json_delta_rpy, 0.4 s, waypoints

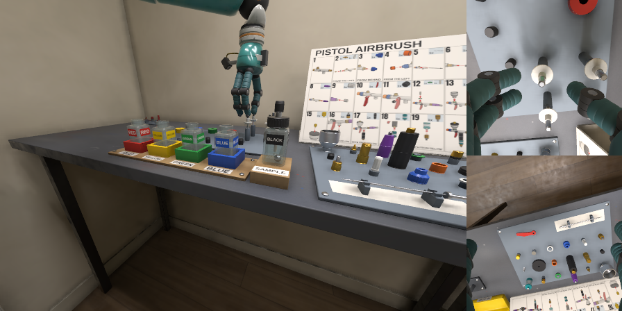R 352 -119 260, 0 0 -100, 0 100 0, 126, tips 0 -75 146, 12 74 147, -12 74 147. L 559 265 93, -1 0 -100, 100 4 -1, 43, tips 0 31 146, 12 -30 147, -12 -30 147. Base. Head 34 20. Camera 169 52 122, 77 53 -35, 56 -83 0

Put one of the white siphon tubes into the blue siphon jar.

{"right": {"position": {"x": 0.1, "y": 0.0, "z": -0.1}}, "left": {"position": {"x": -1.5, "y": 2.1, "z": -21.9}, "rotation": {"roll": 0.0, "pitch": -0.1, "yaw": 0.0}, "grip": 0.25, "thumb": {"thumb_x": 0.0, "thumb_y": -5.0, "thumb_z": 0.0}, "index": {"index_x": 0.0, "index_y": 5.0, "index_z": 0.0}, "middle": {"middle_x": 0.0, "middle_y": 7.0, "middle_z": 0.0}}, "base": {"forward": -0.2, "left": -0.1, "turn_left": 0.0}}
